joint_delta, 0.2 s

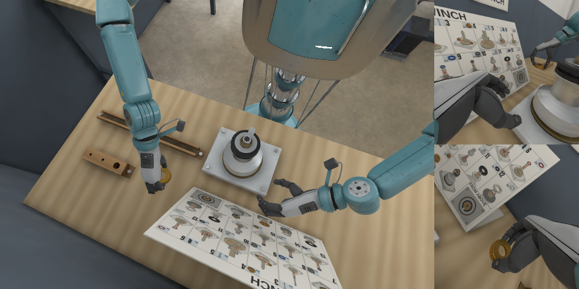R joints 84 37 -122 71 61 -20 47, 582 -253 80, 0 0 -100, 96 30 0, 43, tips 15 13 124, 22 71 125, 4 71 125. L joints 45 30 -66 68 108 -32 -10, 500 58 82, -26 -66 -71, -92 39 -3, 54, tips 15 -12 124, 21 -81 125, 5 -81 126. Torso joints 438. Base. Camera 643 -20 725, -32 -17 -93, -39 92 -4

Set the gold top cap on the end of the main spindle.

R577540489622631492295485t502528494i499482495m500490497 L500500500500500500500501t500500500i500500500m500501500 B500500500
